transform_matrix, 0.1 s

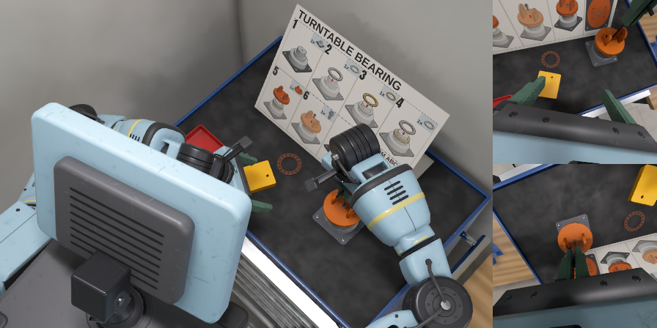R 482 -167 140, 0 -1 -100, 30 95 -1, 5. L 416 9 122, 44 -41 -80, -68 -74 0, 106. Base. Camera -36 -322 1332, 35 28 -89, 53 -85 -6
right matrix: -0.954 0.299 0.001 0.482 0.299 0.954 -0.009 -0.167 -0.004 -0.008 -1.000 0.140; gripper: 0.005
left matrix: 0.591 -0.677 0.439 0.416 -0.542 -0.736 -0.405 0.009 0.598 0.002 -0.802 0.122; gripper: 0.106
base: 0.000 0.000 0.000

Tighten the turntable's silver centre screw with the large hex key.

right matrix: -0.978 -0.208 0.001 0.482 -0.208 0.978 -0.014 -0.169 0.002 -0.014 -1.000 0.139; gripper: 0.000
left matrix: 0.592 -0.677 0.438 0.416 -0.543 -0.736 -0.405 0.009 0.596 0.002 -0.803 0.122
